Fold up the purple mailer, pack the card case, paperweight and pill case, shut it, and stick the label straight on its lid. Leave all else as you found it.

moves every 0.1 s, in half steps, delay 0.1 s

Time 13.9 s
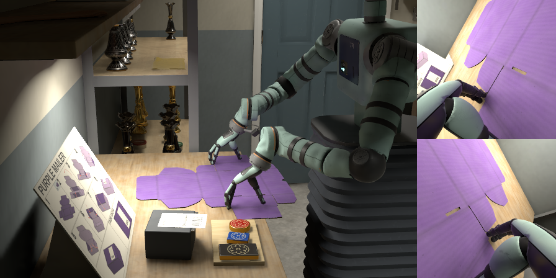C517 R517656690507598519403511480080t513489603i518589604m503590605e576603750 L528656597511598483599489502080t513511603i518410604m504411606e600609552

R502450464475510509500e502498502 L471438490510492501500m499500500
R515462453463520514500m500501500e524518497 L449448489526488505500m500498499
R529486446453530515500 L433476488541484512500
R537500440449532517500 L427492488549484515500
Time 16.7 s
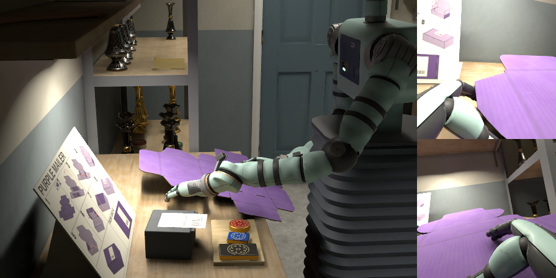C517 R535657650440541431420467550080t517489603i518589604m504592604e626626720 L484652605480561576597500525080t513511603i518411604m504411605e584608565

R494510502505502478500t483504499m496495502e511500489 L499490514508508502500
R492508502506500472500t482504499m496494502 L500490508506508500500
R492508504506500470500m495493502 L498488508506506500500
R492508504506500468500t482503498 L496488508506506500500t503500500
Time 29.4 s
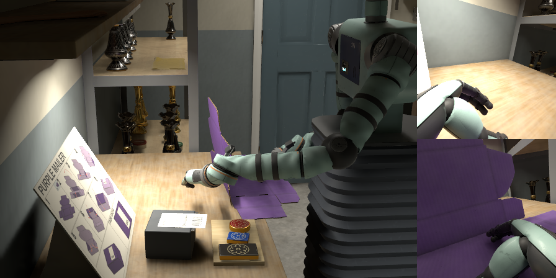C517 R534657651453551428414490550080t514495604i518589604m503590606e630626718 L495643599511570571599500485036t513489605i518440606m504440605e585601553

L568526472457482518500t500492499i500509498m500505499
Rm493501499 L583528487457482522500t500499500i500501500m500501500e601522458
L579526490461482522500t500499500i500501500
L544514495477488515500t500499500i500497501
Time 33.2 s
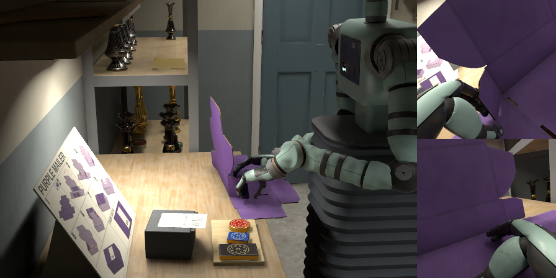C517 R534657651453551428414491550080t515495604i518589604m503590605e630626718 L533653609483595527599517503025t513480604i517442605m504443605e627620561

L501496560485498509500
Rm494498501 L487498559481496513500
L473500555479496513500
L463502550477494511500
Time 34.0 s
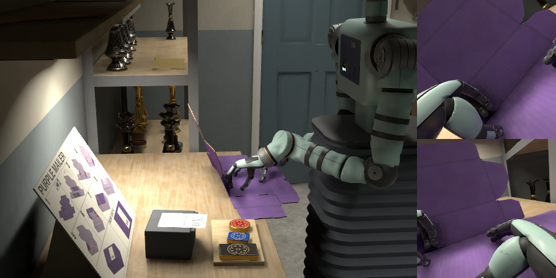C517 R534657651453551428414491550080t515495604i518589604m504590605e630626718 L522655627469595500595531503023t513480604i518444605m504444605e618625582

Lm500498500
hold
hold
Lm499498500
hold
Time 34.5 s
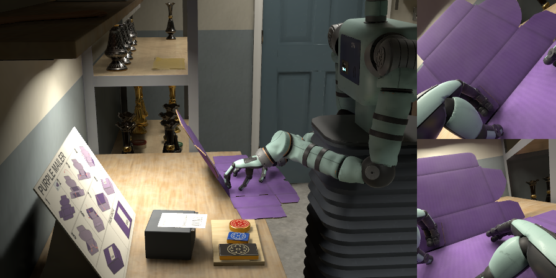C517 R534657651453551428414491550080t515495604i518589604m504590605e630626718 L522655627468595499595532503024t513479604i518443605m504443605e616625582

hold
Lm500498501
L502498498500500498500
L530488494502500498500
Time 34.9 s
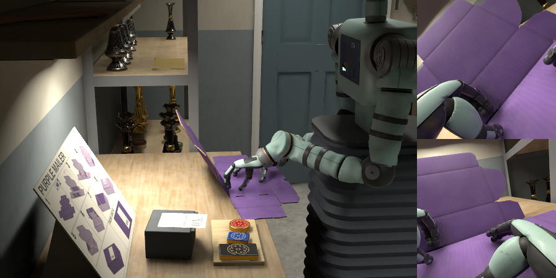C517 R534657651453551428414491550080t515495604i518589604m504590605e630626718 L522655627469595499595531503024t513479604i518443605m503441605e616625582

L557474491504502496500
L555454491502506492500m500501500
L539436490497510488500e513498489
L523426487495514484500e488498495
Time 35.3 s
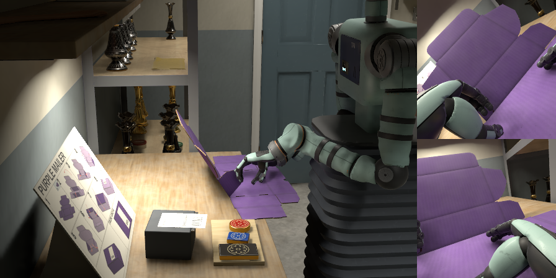C517 R534657651453551428414491550080t515495604i518589604m503590605e630626718 L533647625472596502596528500025t513479604i518443605m503441606e624626580

L513426487497516482500e478500505
L506452492499510486500
hold
hold
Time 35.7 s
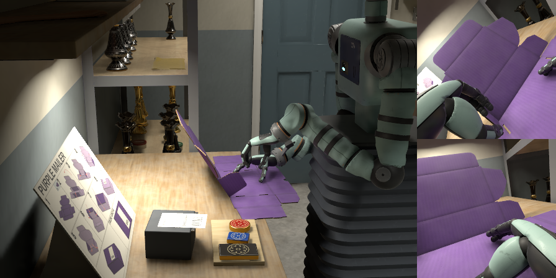C517 R534657651453551428414491550080t515495604i518589604m504590605e630626718 L536635623483598502598518491024t513479604i518443605m503442606e621626580

hold
hold
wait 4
Rm494498501 L498498500500502500500
hold
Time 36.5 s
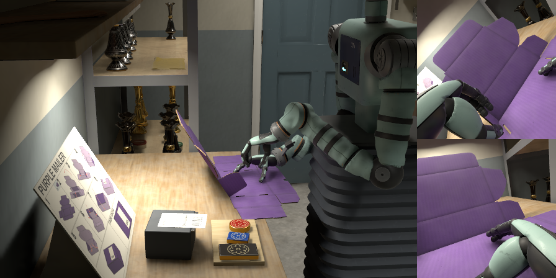C517 R534657651453551428414491550080t515495604i518589604m504590605e630626718 L536635623483598502598517491024t513479604i518443605m503442606e621625580

L498500500500500500500
hold
hold
hold
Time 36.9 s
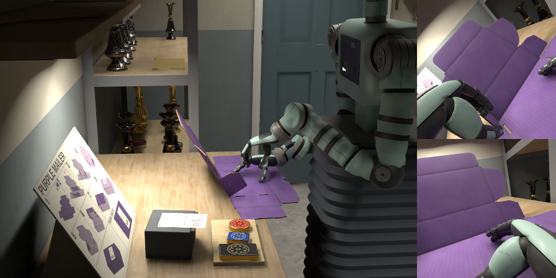C517 R534657651453551428414491550080t515495604i518589604m504590605e630626718 L536635623482598502598518491024t513479604i518443605m503442606e621625580

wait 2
R492486502525490485500 L516500467494524500500
R488466499550480473500m494498500 L536502434488546499500
R488464491562468469500t498497500m500500499e402498530 L551508419484556501500
R486474491570460468500t502495500m504501499e393494508 L563516415482558505500
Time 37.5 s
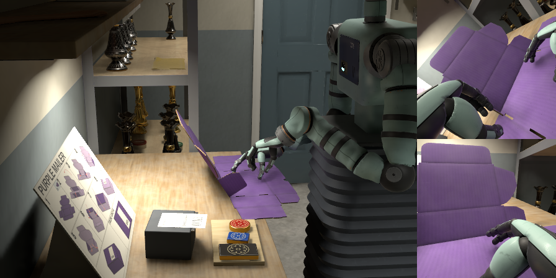C517 R533653651470576443407490536080t509495603i518589604m498588606e617626724 L543637612482598498591516463024t513479604i518443605m503442606e626618558

R484480495572456468500t504495500m505502500e378486491 L574528426481556511500
R482482495572456470500t503497500e367476482 L584542441481550519500
R480484497572452474500e373466475 L587550449481546523500
R480486499567446476500m501500500e388460470 L589554453481544525500
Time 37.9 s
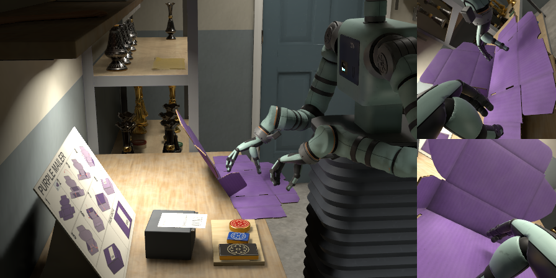C517 R529651651500599487400500500080t512490603i518589604m503590606e590621720 L560645598468594493568518429024t513479604i518443605m503442606e643598536

R480492499553436483500e408458491 L584560471483540523500
R484496499535426490500e425458522 L578570496485534523500
R486500503514418497500 L565574528487524519500
R490504505496414500500 L549574557489516515500
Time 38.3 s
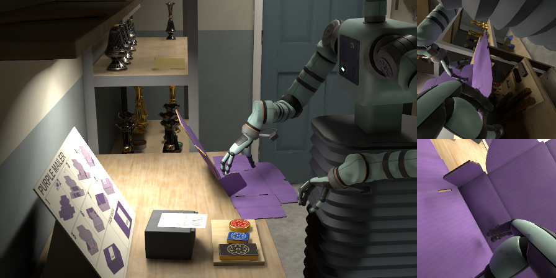C517 R526651651504598518414512450080t512490603i518589604m504590605e573612723 L576661596450586492545518412024t513479604i518443605m503442606e657593537

R492506508486414501500 L524552571493508512500
R492508508482414501500 L498524572500502508500
R490516505480418501500 L484508569502498504500
R490524505482424501500 L482506567502496504500
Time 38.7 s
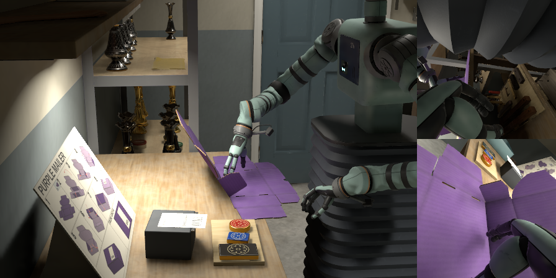C517 R523654652494600507462504407080t512490603i518589604m504590605e565602736 L576668612444582491541518411024t513479604i518443605m503442606e660606551

R492528504486448501500 L482506565502498506500
R496526502492480502500 L484504565500498506500
R500518502 L485496549500498506500
L483486525502498506500
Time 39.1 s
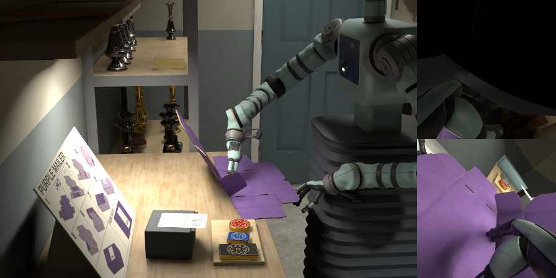C517 R522657651492600498484497401080t512489603i518589604m503589605e563600736 L572669625440580490542521411024t513479604i518443605m503442606e660613565

R502516502 L483474509502498506500
L488466505504496506500
Rt502501500m501501501 L486462505506494504500m500499500
L484460507506492498500
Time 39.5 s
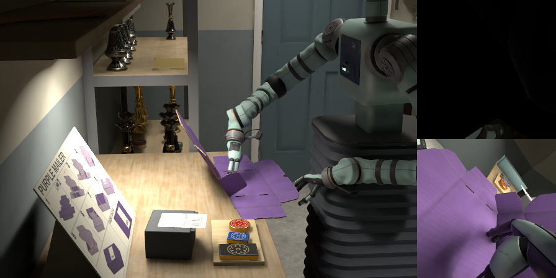C517 R522657651492600498484497401080t511489603i518589604m502589605e563600736 L570663626437577491543525413023t513479604i518443605m504445605e662614567

Rm502502501 L474454505507492482500m499497500
Rt503502501 L464448502508492464500m499496500
L460446500508496456500
Rt504502501m503501501 L458446498509498454500m499496500
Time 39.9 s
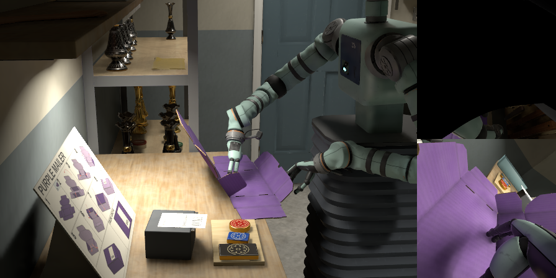C517 R522657652492600498484497401080t512489603i518589604m503589605e563600736 L565654627454589493551519416023t513479604i518443605m504444605e650617562

L454450495506498456500
L448458493506500456500
Rm502502501 L442470491506500460500
L438480490506500466500m499498501
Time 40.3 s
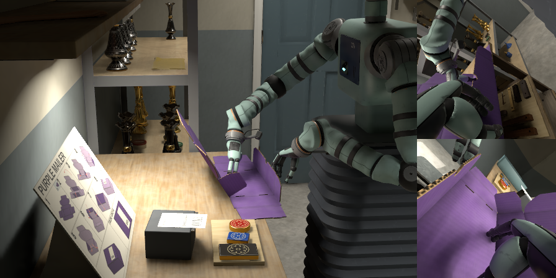C517 R522657652492600498484497401080t512489603i518589604m503589605e563600736 L556646626484599498555507417024t513479604i518443605m504442605e627619559

L438494490503498474500
Rt503503501 L439508488503498480500
L445522489503500488500
L454532491500500494500e471500512
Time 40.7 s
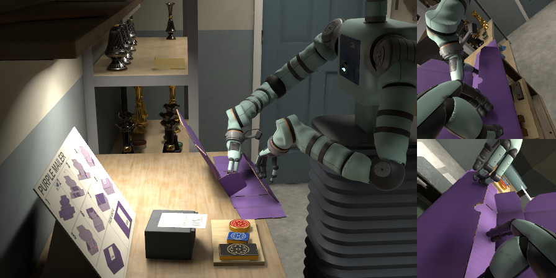C517 R522657652492600498484497401080t513489603i518589604m503590605e563600736 L544648624498600501555501417023t513479604i518443605m504445604e611617559

L469528490498498496500
Rt504502500 Lm498492505
Rm503498501 L489516489m498490505
Rt506502500 Lm498489506
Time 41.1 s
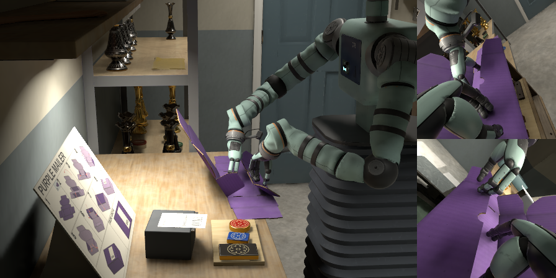C517 R522657652492600499484498401080t511491603i518589604m503593605e563600736 L541649624499600501555501417021t513479604i518443605m504448601e609617560

Rm503496501 Lm497487506
Rt507503501 Lm497486507
Rm503495501 Lm497484507
Rt508503500m503494501 Lm497483508
Rm503493501 Lm496482508
Lm496481507
Rt508504501m502492501 Lm496479507
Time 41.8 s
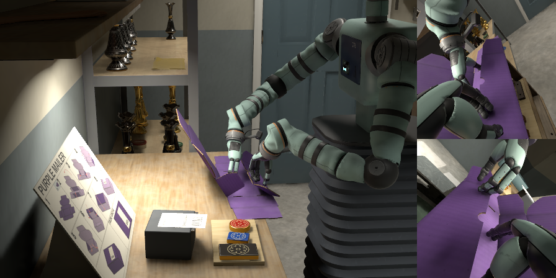C517 R522657652492600499485498401080t511491602i518589604m504593605e563599736 L542649624499600501555502417021t513479604i518443605m504448603e610617560

Rt509503501 Lm496478507
Rm501491501 Lm496477507
Lm496476506
Rt510504501m501491502 L488520491m496475506
Lm495474506
hold
Rt510504501 Lm495473506
Rt511504501m501491502 Lm495472505
Lm495471505
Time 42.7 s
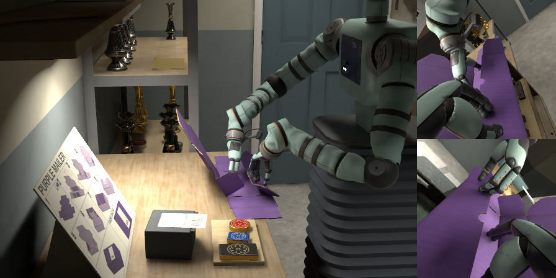C517 R522657652492600499485498401080t512490602i518589604m504591605e563599736 L542649624498600501555502417022t513479604i518443605m503447604e610617560

hold
Rm501491502 Lm495471505
Rt509504501m501491502 Lm496470505
L488520493498498496500
Lm496469504
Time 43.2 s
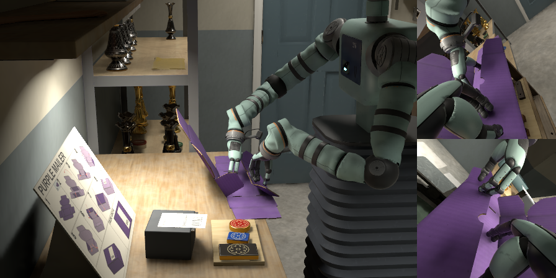C517 R522657651492600499485498401080t514490602i518589604m503590605e563599736 L542649624498600501555502417022t513479604i518443605m503446604e610617560

hold
L488520495m496469504
hold
Rt507504500m502491502
hold
Lm496469505
hold
Rt505503500
Rt504503500
hold
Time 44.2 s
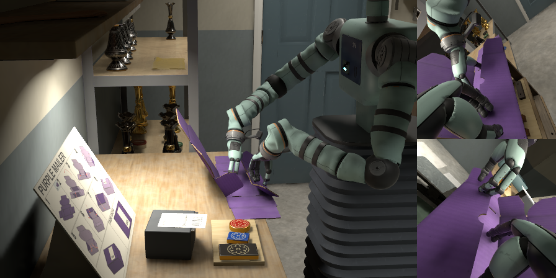C517 R522657652492600498485497401080t515490602i518589604m503590605e563599736 L541649623498600501555502417023t513479604i518443605m503445603e610617560

Rt503503501m502490501
Lm496468504
Rm503490501
Rt503504501
hold
Rt502504501m502492502
hold
Rt502504500m502493502
hold
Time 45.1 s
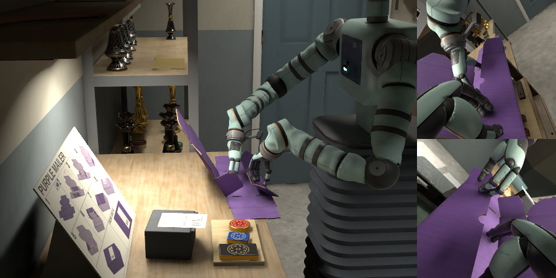C517 R522657651492600498484497401080t514490602i518589604m503589605e563600736 L541649623498600501555502417023t513479604i518443605m503444603e610617560

Rt501504500
Rm502493501
Lm497469504
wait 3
Rt501504501
hold
Rt501505501m502494501
Rm502494502
Rt501505501 Lm496469505
hold
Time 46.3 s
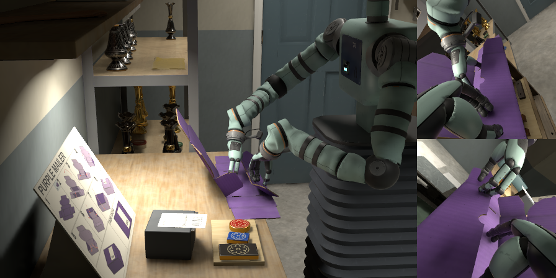C517 R523657652492600499484497401080t514491602i518589604m503589605e563600736 L541649623498600501555502417023t513479604i518443605m504444603e610617560

hold
hold
hold
Rm502494501 Lm496470505
hold
hold
hold
hold
Rt500504501
Rm502495501
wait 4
Rt500504500
hold
Rt500503500
Rm502495502
hold
hold
Rt500504501
hold
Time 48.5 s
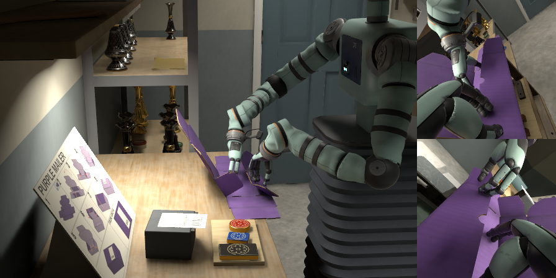C517 R523657652492600499484497401080t514491602i518589604m503589605e563600736 L541649623498600501555502417023t513479604i518443605m503444603e610617560

Rm502496501
hold
hold
hold
hold
Lm497471505
Rt499503500
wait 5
Rt499504501
hold
Rm503497501
hold
hold
hold
Lm496471505
hold
L500510498498498498500t500505500i500495500m496465503
Rt499503500 L526488501498498502500t500511500i500489500m496458500
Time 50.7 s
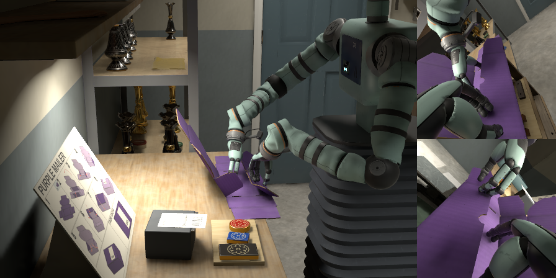C517 R523657652492600499484498401080t514491602i518589604m504590605e563600736 L542649623498600501556502417023t513479604i518443605m503444604e611617560

Rm502497501 L554476509495500510500t500512500i500487500m497456497
L575486512495500522500i500491500m498471493
L580502501494500534500m500490496
Rt496504501 L567516476494500540500m501502500
